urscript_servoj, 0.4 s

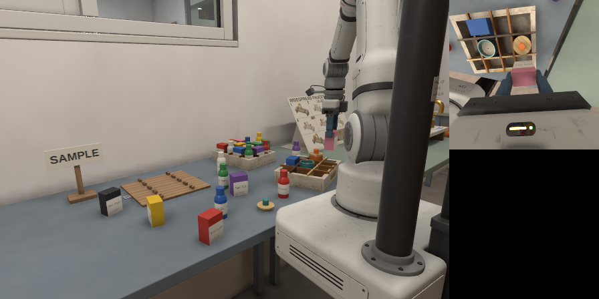R joints 39 12 123 0 45 -63, 379 -255 155, -1 0 -100, 42 -91 -1, 47. Torso joints 520. Base. Camera -289 583 368, 83 -49 -25, -51 -86 -3
servoj([0.6735, 0.2120, 2.1453, -0.0005, 0.7901, -1.1081])
rq_move(146)
set_torso([0.520])
set_base([0.000, 0.000, 0.0000])

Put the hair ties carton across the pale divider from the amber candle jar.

servoj([0.6741, 0.2307, 2.1553, -0.0004, 0.7609, -1.1077])
rq_move(169)
set_base([0.000, 0.000, -0.0003])
